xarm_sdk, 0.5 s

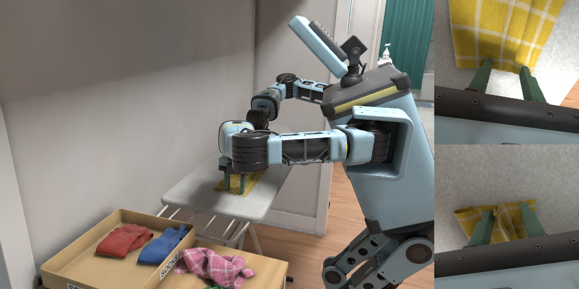R 436 -109 895, -1 1 -100, -99 14 1, 46. L 467 124 897, 1 -1 -100, -99 14 -1, 46. Base. Camera 181 1243 1466, 28 -90 -33, -95 -30 -1
right.set_servo_cartesian([435.9, -108.6, 895.5, 179.2, 0.2, -98.3])
right.set_gripper_position(356)
left.set_servo_cartesian([466.6, 123.7, 896.7, -179.2, -0.5, -98.2])
left.set_gripper_position(358)
base.move(0.0, 0.0, 0.0)

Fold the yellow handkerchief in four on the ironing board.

right.set_servo_cartesian([428.3, -107.2, 892.0, 179.1, 0.3, -98.2])
right.set_gripper_position(469)
left.set_servo_cartesian([459.2, 124.5, 893.3, -179.6, -0.5, -98.2])
left.set_gripper_position(462)
base.move(0.1, -0.1, 0.0)
